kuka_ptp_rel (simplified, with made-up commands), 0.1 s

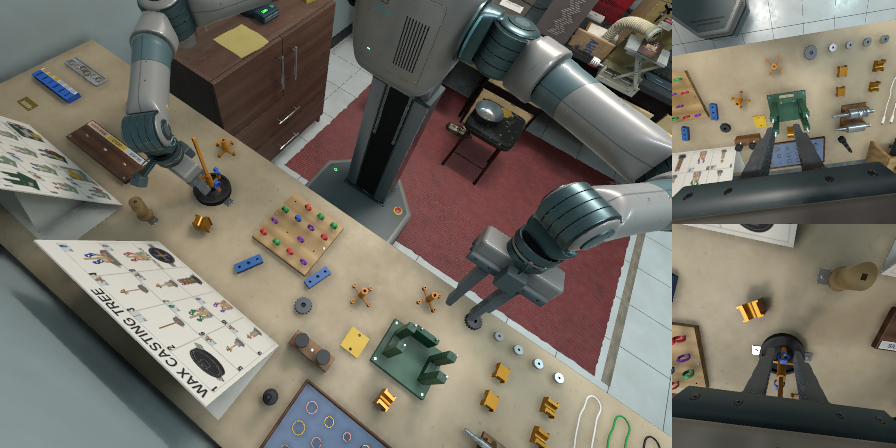R joints 79 33 -86 79 -91 95 46, 658 -230 917, -22 -2 -98, 0 -100 2, 35. L joints 98 71 -84 108 -93 89 -142, 604 454 1120, 26 0 -97, 0 100 0, 35. Torso joints 759. Base. Camera 906 287 1696, -44 -18 -88, -58 81 12

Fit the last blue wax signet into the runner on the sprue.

R: PTP_REL {A1 0.66, A2 -1.20, A3 0.12, A4 -2.56, A5 0.18, A6 0.57, A7 -1.33}
